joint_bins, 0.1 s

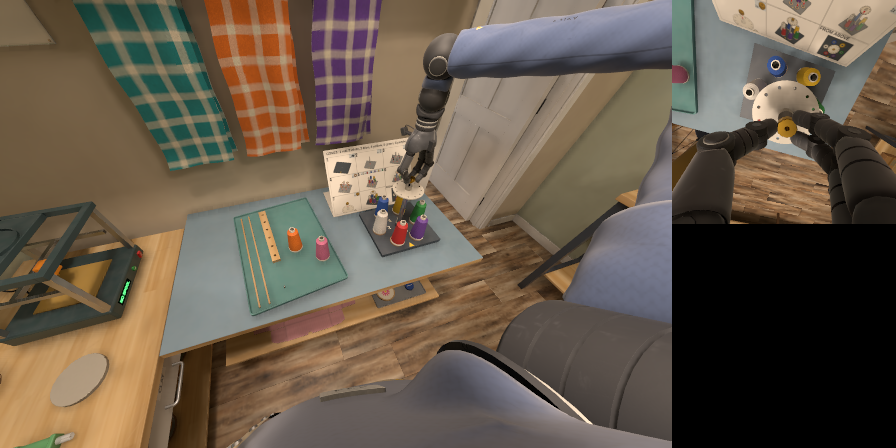R joints 130 60 -133 108 -78 15 -151, 688 -500 282, -1 -1 -100, 23 -97 0, 17, tips 0 -19 176, 15 20 178, -15 20 178. Torso joints 773. Base. Camera 133 -34 758, 65 -21 -73, -31 -95 0

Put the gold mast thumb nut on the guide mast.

127 128 128 128 129 127 128 2 128 128 128 128 128 128 128 128 128 128 128 128 128
